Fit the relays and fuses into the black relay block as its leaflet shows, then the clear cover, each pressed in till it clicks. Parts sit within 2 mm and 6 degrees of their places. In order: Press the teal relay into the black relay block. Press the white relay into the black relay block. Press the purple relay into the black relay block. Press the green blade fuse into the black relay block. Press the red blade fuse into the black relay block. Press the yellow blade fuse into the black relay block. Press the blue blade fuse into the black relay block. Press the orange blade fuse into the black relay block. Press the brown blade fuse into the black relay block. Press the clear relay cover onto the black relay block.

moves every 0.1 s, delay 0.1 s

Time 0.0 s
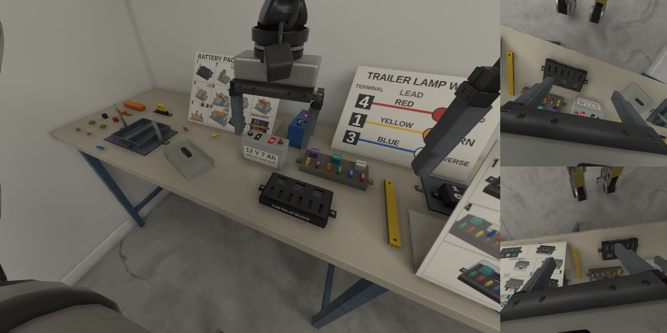C542 R557535279499600500406500533110e611491233 L508549320500600500406500533110e437488309

hold
B501500496
B504500485
B508500470
B513499455
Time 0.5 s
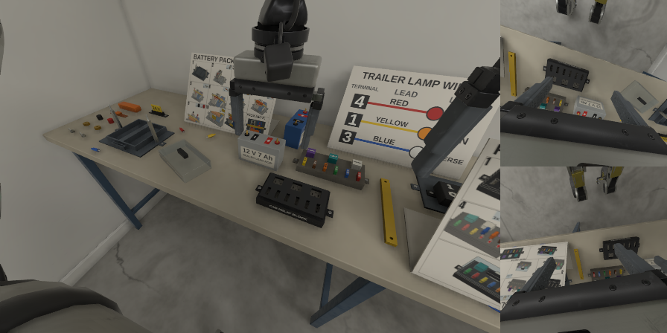C542 R557535279500600500406500533110e611491235 L508549320500600500406500534110e435488307

L502500500 B516499443
R502500500 B518499435
R501500499 B520499430
L500500500 B520499427
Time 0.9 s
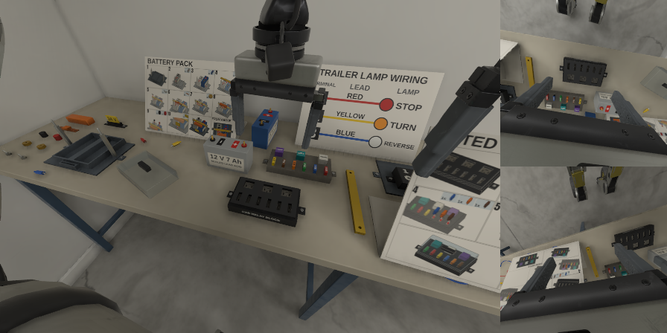C542 R557534279499600500406500533110e611492235 L508549320500600500406500534110e434488306

B520499428
B518499434
B516499442
B513499453
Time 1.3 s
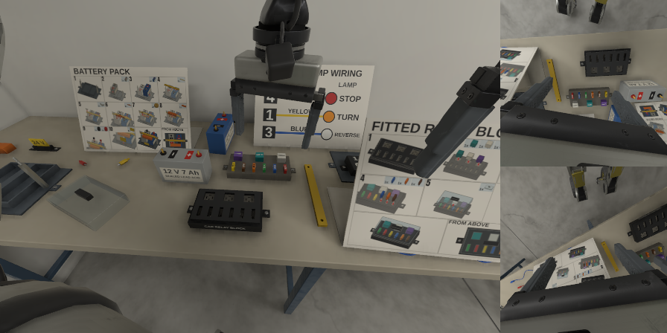C542 R557535279499600500406499533110e611492233 L508549320500600500406500533110e437488309

B509499466
L499500500 B505500481
R499500500
L498500500
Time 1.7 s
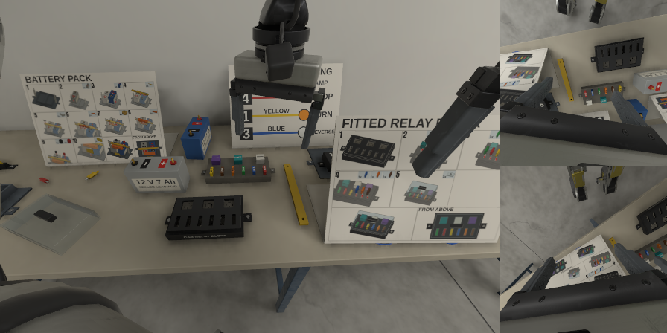C542 R557535279499600500406500533110e611492233 L508549320500600500406500533110e437488309

R499500501
hold
hold
hold
L496505510500499500497
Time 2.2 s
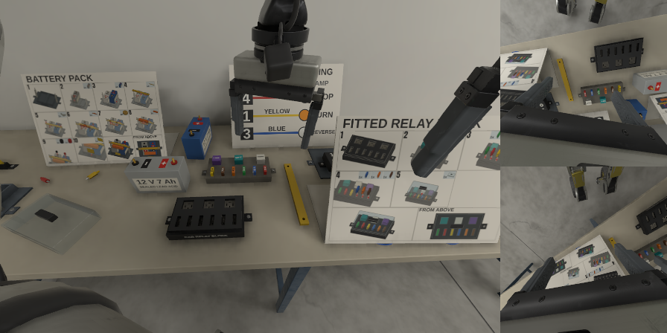C542 R557535279499600500406500533110e611492234 L508549320500600500406500534110e437488309

L492511521500498500485
L488518532500495500500
L485522539500492500487
L484523544500490500500
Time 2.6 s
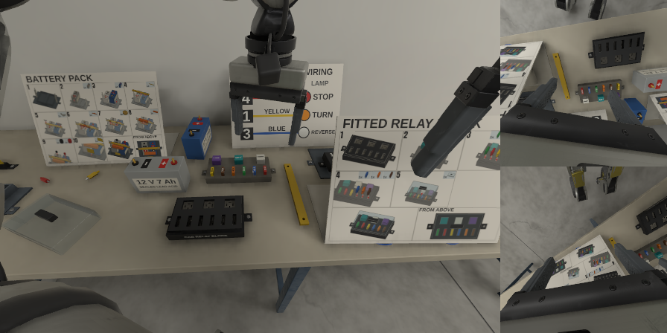C542 R557535279499600500406500533110e611492234 L503556332500600500404500527082e434494312

L483524545500490500488e498515508
L483524544500491500500e500514508
L484524544501491500487
L484525543501491500500
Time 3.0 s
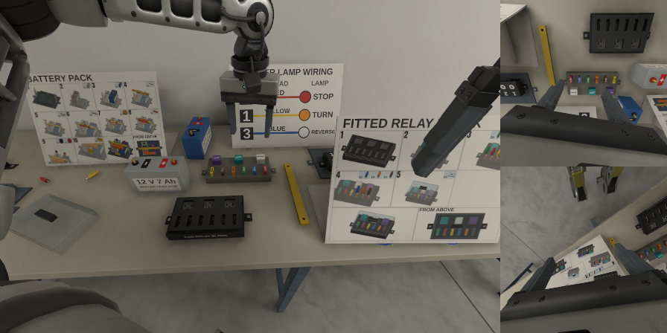C542 R557535279499600500406500533110e611491234 L496565349500600499401500515058e434501316

L485529541500491500488
L487534536500490500500
L489541529501491500495
L493546520501493500500
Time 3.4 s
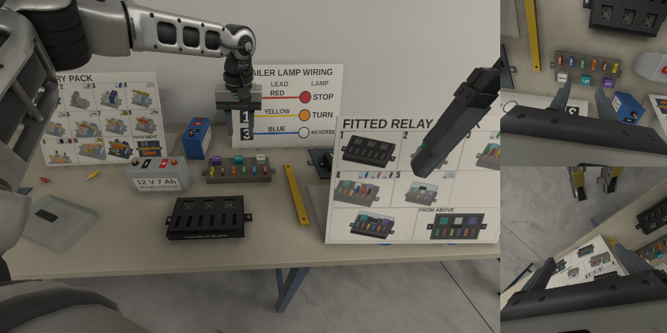C542 R557535279499600500406500533110e611492234 L489581367500600499400500499040e436511320

L496546512500496500500e509522507
L498538506501498500500
L499526502501499500500
L500513500
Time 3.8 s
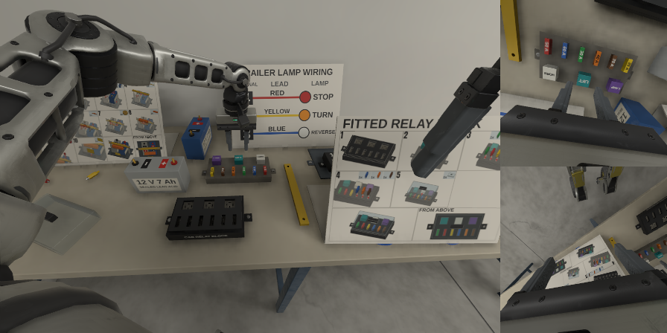C542 R557535279499600500406500533110e611492233 L488596370500600500400500495040e439519322

hold
L501500500
hold
L500501500
L500507500
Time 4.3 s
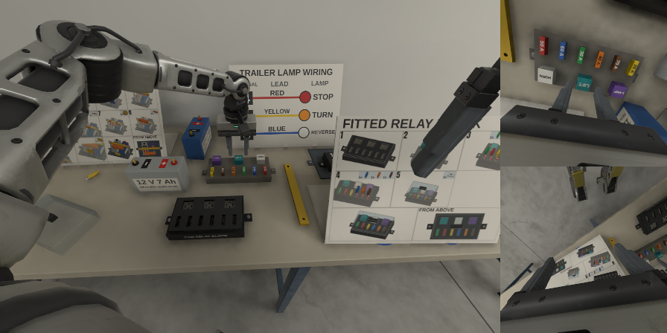C542 R557535279499600500406500533110e611492234 L488598370500600500400500494040e439520323

L500514499
L500516499500501500500e500512502
L500514500e499514502
L500510500
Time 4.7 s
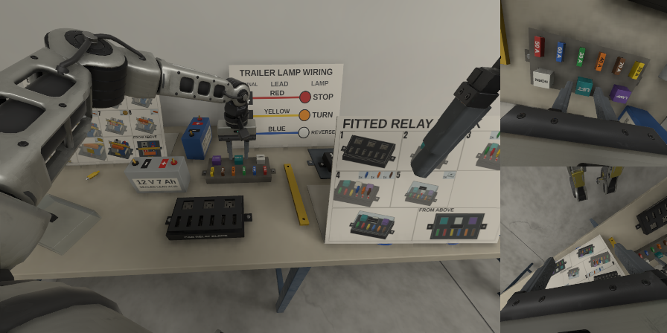C542 R557535279499600500406500533110e611492234 L488604370500600500400500495040e439524323

L500506500
hold
hold
L500500500500500500477
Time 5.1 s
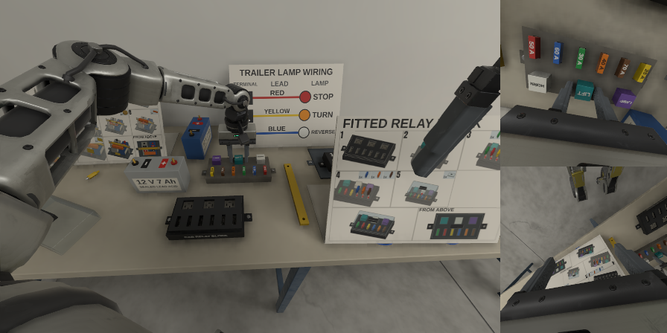C542 R557535279499600500406500533110e611491234 L488606370500600500400500495040e439525323

hold
hold
hold
L500498500
L500490500
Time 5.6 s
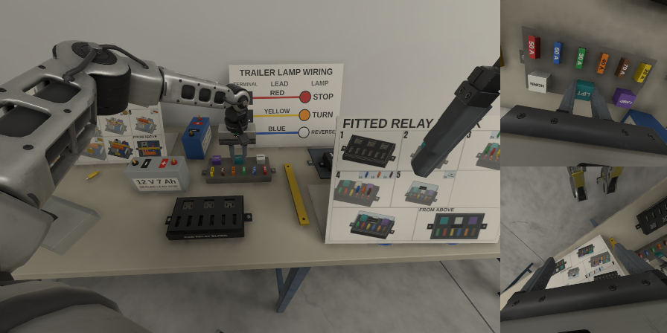C542 R557535279499600500406500533110e611492234 L488606370500600500400500495026e439525323

L500480499
L497473496
L493471491
L485479478
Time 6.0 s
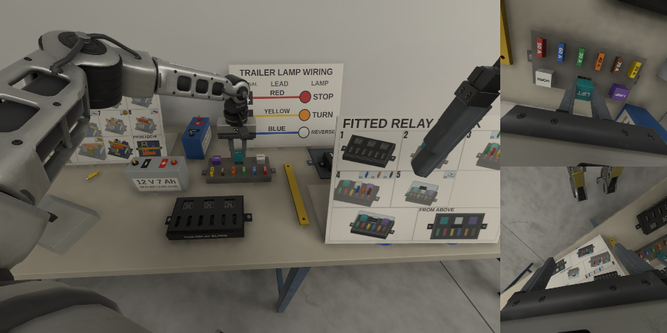C542 R557535279499600500406500533110e611492234 L487597369500600500400500495026e435519322

L476490466
L471497459
L470499457
L470500456e455504480
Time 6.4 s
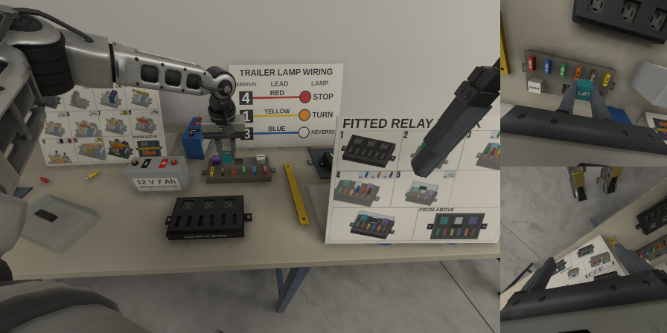C542 R557535279499600500406500533110e611492234 L478593354500600501400500495026e418515315

L469501456
L469501456e457513475
L470500457e460516473
L473501461e466513473
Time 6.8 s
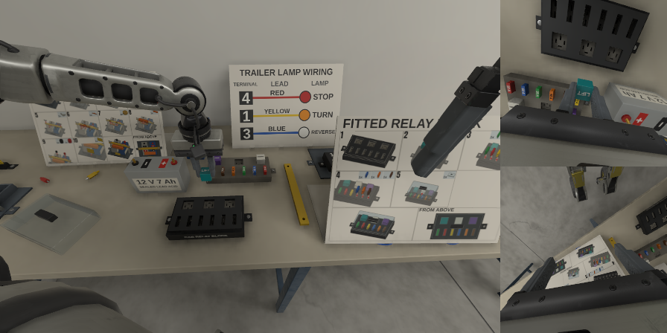C542 R557535279499600500406500533110e611492234 L465593335500600500400500495026e399520304

L477503467
L486509479
L494514491
L498511498
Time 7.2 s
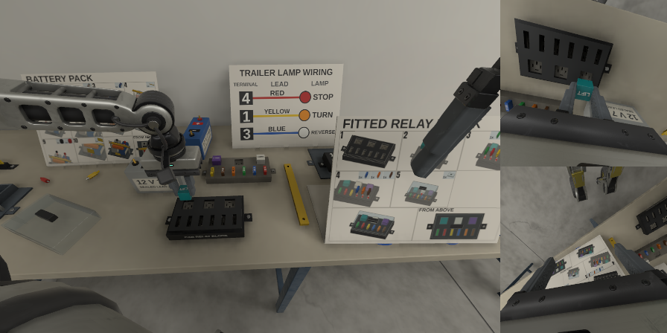C542 R557535279499600500406500533110e611492234 L457595323500600500400500495026e392524298

hold
L500500500
hold
hold
L500504500
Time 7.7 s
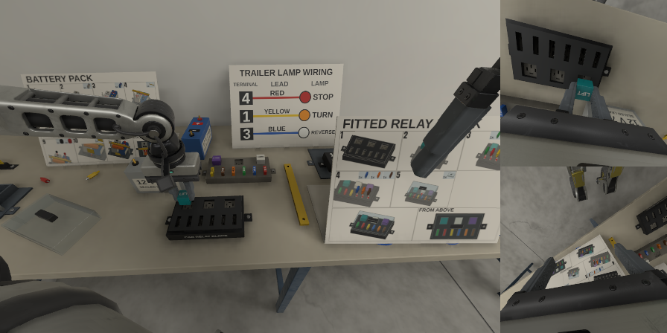C542 R557535279499600500406500533110e611492234 L457597323500600500400500495026e391524298

L500508499500499500500
L500508499
L500507500
L500507500
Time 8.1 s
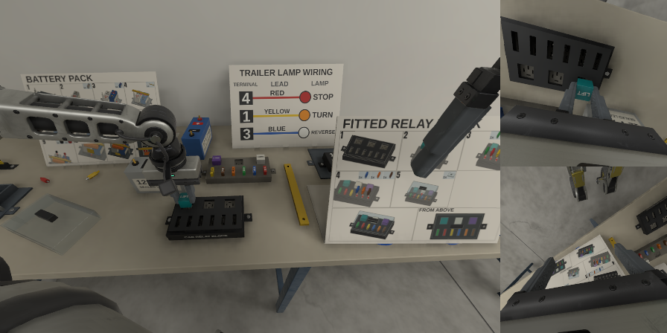C542 R557535279499600500406500533110e611492234 L457600323500600500400500494026e392525298

L500508500
L500514500e500507502
L500519500e501511503
L500515500e501509502
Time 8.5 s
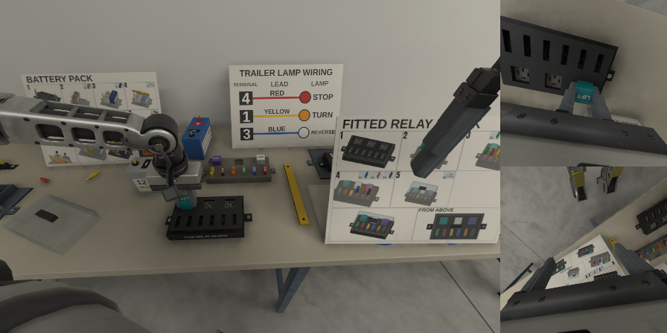C542 R557535280499600500406500533110e611492234 L457605323500600500400500494026e392528299

L500512500
L499504499
L499496499
L500494499
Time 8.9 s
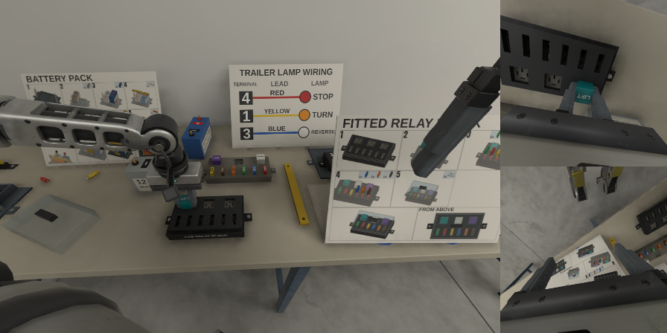C542 R557534279499600499406500533110e611491233 L457604323500600500400500494026e392528298

L500495500
L500498500
hold
L500500500
L500507500
